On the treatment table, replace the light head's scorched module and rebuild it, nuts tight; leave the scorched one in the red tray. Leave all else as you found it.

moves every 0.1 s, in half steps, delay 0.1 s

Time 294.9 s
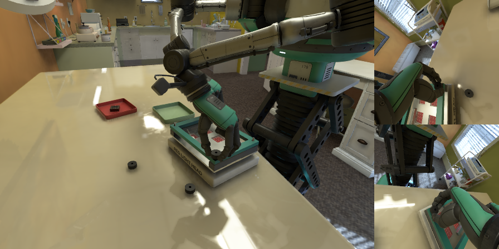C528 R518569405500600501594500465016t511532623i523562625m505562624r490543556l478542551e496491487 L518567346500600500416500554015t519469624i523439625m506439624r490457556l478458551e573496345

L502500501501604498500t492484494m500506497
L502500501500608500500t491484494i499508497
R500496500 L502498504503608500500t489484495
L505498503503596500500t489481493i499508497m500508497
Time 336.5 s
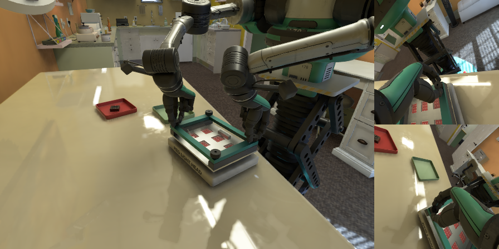C528 R491569388500600500541500591016t513532624i524563625m505563624r490541557l478541552e508499439 L544567365500600501424500435017t515468624i523436625m506437624r490460559l479461554e596492324

R498498503500576500500 L500498497500606500500
R498496503498576499500 L500498497500606500500t503482494i499511497m500508497r499499499l500499499e456480535
R499498502498576499500 L500500497499606502500t503483495i499510497
R499498502500576500500 L500500497499604502500t504480493i499511496m500509496
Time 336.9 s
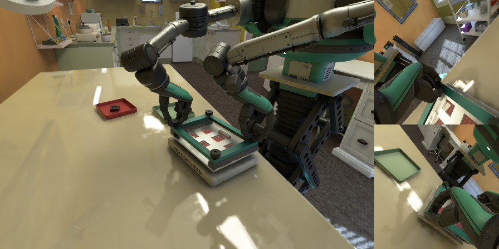C528 R491569388500600500583500556016t514532624i523563625m505563624r490543556l478542551e506502442 L544567365500600501400500509017t513468624i524437625m506436625r490459557l479460552e585490332

R500496503500576500500 L500498497499604502500t505478492i498512496m500510496r500499499l500499499
R502498501498576499500e471498570 L500498497500606500500t505476491m500510496
R502498501498576499500 L500498497500606500500t506476491r500499499l500499499
R502496501498580499500 L500498497500606503500r500499499
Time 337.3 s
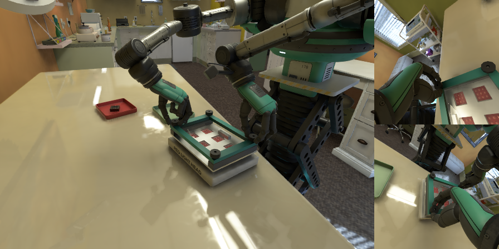C528 R491569388500600500600500504016t514532624i524564625m505563624r490543556l478542551e501503454 L544568365501600500436500577016t513469624i523437625m506437624r490458556l478459551e582485335

R503496500498586499500 L500498497500606503500e519458491
R503498500498594499500t506522491e486498600 L500498497502606501500
R503498500498602499500 L500498500502606501500
R503496500498606499500 L500498500502606501500
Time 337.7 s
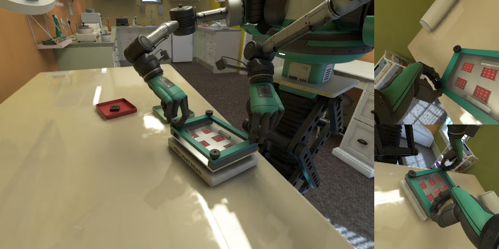C528 R491569389499600501582501442016t515532624i524564625m505563624r490543556l478542551e497504472 L544567365501600499509500600016t515469624i523437625m506437625r490457556l478459551e586477333

R506498499498608499500 L502498504503606502500
R506496499497590498500e500456556 L501498506504606501500t504477491m499509496e590494448
R506496499497564498500 L501496508504604501500e616534435
R505496496498538499500 L501496508503588502500e616556442
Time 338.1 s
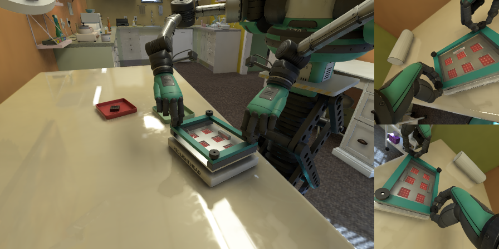C528 R490569389500600501525501403016t516531623i523563625m505562624r490543556l478542551e497497489 L544568364501600499577500564016t514468624i523436625m506437625r490457556l478459551e600470325

L500496507502564504500e591548461
R506496499497504500500t503523492 L498496506500538503500e555532480
L498494506502516501500
hold
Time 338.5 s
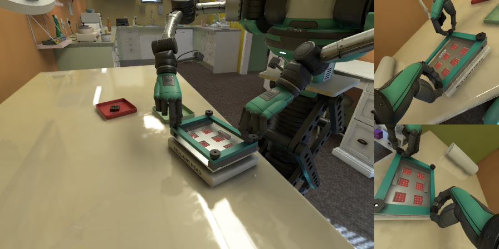C528 R491569388500600500514500401016t516531624i523563625m505562624r490543556l478542551e497494491 L544568364500600498596500528016t515469624i523437625m505438624r490457556l478459551e619479316

L498496506
hold
hold
hold
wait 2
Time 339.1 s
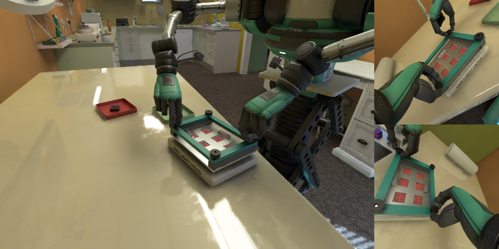C528 R491569388500600500514500401016t516531624i523563625m505562624r490543556l478542551e497494491 L544568364500600499596500527016t515469624i523437625m505438624r490457556l478459551e620480316

hold
Rt502514496i499494498m500495498 L498494503502496501500t502485495i499507498m500505498
R504494498t500502500i500499500m500499500 L498492503502494501500t500497500i500501500m500501500e504510498
Rt500499500i500501500m500501500 L496490502502492501500t500501500i500499500m500499500e504516498
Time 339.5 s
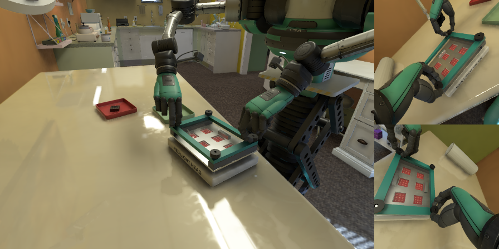C528 R491569388500600500514500401017t515531624i523563625m505562624r490543556l478542551e497494491 L544568364500600499596500528016t515469624i523437625m505438624r490457556l478459551e620480316

R503492500t500499500i500502500m500502500 L497490500502488501500t500501500i500498500m500498500e501512498
R503492500500500500500t501499500i500502500m500502500 L500494500503476500500t501500499i500497500m500497500e490512500
R500494500500496500500t501499500i500503500m500502500 L498496499501458498500t501500499i500497500m500497500
R498498499500482500500t500492499i500507500m500507500r500499502l500499502 L498498499501430498500t501507499i500493500m500492500r500501502l500501502
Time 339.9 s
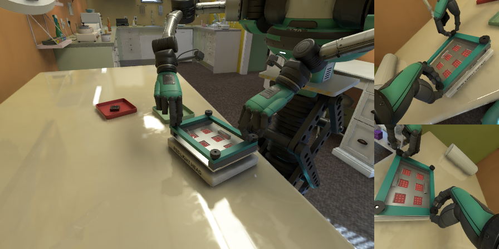C528 R491568388500600500514500401022t515528624i523565625m505565624r490543556l478542551e497494491 L544567364499600500593501537022t514473624i523435625m505436625r490457556l478459551e619483316

R498500499500462500500t500493499m501506500r500499504l500499503 L497500498500406500500t501508500r500501504l500501503
R497500500502432501500t500494500m501505500r500497505l501498506e499540467 L498502499498394499500r500503505l501503504e399520537
R497500500502406501500t500498501m501502501r500499506l500499504 L498502499500392497500t500502501m501498501r500501506l501501505
R500500500500394500500l500500503 L501500498500390497500e417514545
